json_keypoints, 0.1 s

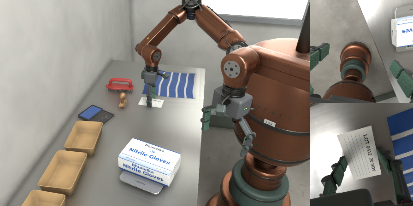R 359 -530 919, 0 0 -100, -74 -68 0, 75. L 511 90 1159, 0 0 -100, 9 -100 0, 138. Camera 1073 500 1742, -48 -67 -56, -82 57 2
{"right": {"points": [358.9, -529.9, 1039.4, 394.2, -497.7, 919.4, 323.9, -562.3, 919.4]}, "left": {"points": [511.1, 90.2, 1278.9, 518.4, 11.7, 1158.8, 504.3, 169.1, 1159.1]}}

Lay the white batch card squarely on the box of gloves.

{"right": {"points": [358.4, -530.4, 1047.5, 392.7, -499.1, 927.5, 324.1, -562.1, 927.6]}, "left": {"points": [511.3, 89.8, 1279.0, 518.6, 11.4, 1158.8, 504.5, 168.8, 1159.1]}}
